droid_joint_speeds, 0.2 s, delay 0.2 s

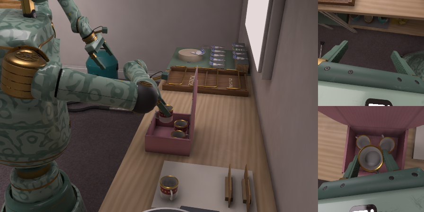R joints 82 7 -93 95 74 -111 -47, 529 20 141, 56 -8 -82, -13 -99 1, 55. L joints 10 140 -47 142 7 -14 -90, 343 442 227, 52 2 -85, -43 -85 -29, 110. Torso joints 293. Base. Camera 218 -1042 726, 23 86 -46, 97 -25 0

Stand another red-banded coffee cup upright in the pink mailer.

[0.00, -0.04, 0.00, -0.06, -0.01, 0.01, -0.02, 0.56, 0.00, 0.00, 0.00, 0.00, 0.00, 0.00, 0.00, 0.00, 0.000, 0.000, 0.000, 0.00]
